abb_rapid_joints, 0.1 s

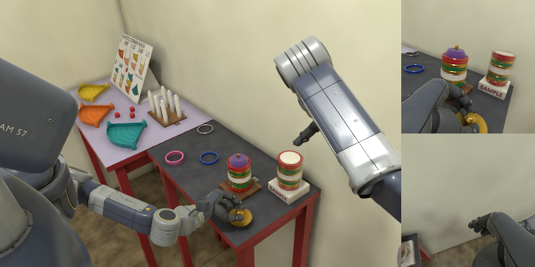R joints 16 105 -71 74 70 -105 111, 573 -53 319, 11 36 -93, 63 -75 -21, 96, tips 15 -12 123, 21 106 124, 4 106 125, -13 107 122, -28 104 102. L joints 66 53 -126 115 -28 -65 144, 491 135 43, 60 -47 -64, -73 -66 -20, 14, tips 16 -32 124, 23 -60 125, 6 -62 125, -9 -40 57, -21 -40 52. Torso joints 582. Base. Camera 80 -298 718, 49 67 -55, 75 -65 -12
T_ROB_R: MoveAbsJ [16.2,105.2,-71.2,74.5,70.0,-105.1,111.0], vmax, fine, tool0;
T_ROB_R: g_MoveTo 96.0;
T_ROB_R: Set_thumb [14.9,-12.0,123.1];
T_ROB_R: Set_index [21.1,105.6,124.2];
T_ROB_R: Set_middle [3.9,106.3,125.3];
T_ROB_R: Set_ring [-12.5,106.7,121.6];
T_ROB_R: Set_little [-28.2,104.4,102.2];
T_ROB_L: MoveAbsJ [66.3,53.2,-126.1,114.6,-28.4,-64.6,144.0], vmax, fine, tool0;
T_ROB_L: g_MoveTo 14.1;
T_ROB_L: Set_thumb [15.7,-31.7,124.2];
T_ROB_L: Set_index [23.4,-60.2,124.9];
T_ROB_L: Set_middle [6.4,-61.5,125.4];
T_ROB_L: Set_ring [-9.5,-40.2,57.3];
T_ROB_L: Set_little [-21.3,-40.1,52.0];
Set_torso [582.0];
Set_base [0.0,0.0,0.0];

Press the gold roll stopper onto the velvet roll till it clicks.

T_ROB_L: MoveAbsJ [65.4,58.0,-119.5,118.7,-19.8,-65.5,139.8], vmax, fine, tool0;
T_ROB_L: g_MoveTo 0.0;
T_ROB_L: Set_thumb [17.6,-52.9,116.6];
T_ROB_L: Set_index [22.5,-51.7,122.4];
T_ROB_L: Set_middle [5.4,-50.9,121.0];
T_ROB_L: Set_ring [-10.0,-41.5,56.2];
T_ROB_L: Set_little [-21.0,-40.5,51.2];
